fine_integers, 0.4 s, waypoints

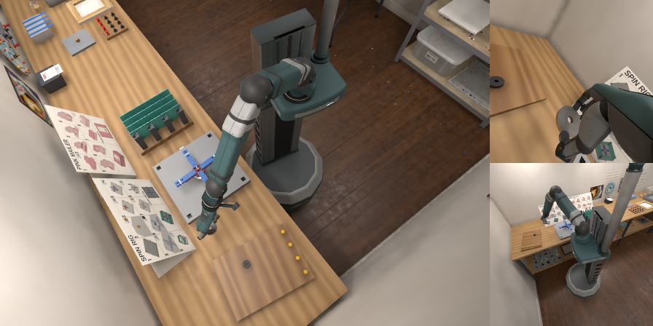R 401 -559 939, 0 0 -100, 50 -87 0, 30, tips 16 16 111, 15 77 112, 6 45 63. Base. Camera 728 -453 2100, -41 10 -90, 40 91 -8
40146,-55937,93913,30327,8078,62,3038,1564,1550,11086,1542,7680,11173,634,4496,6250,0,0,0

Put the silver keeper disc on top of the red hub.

28360,-54447,93929,30947,5682,-10,1496,1632,2311,10968,1602,6981,10985,636,4498,6241,3,0,-5
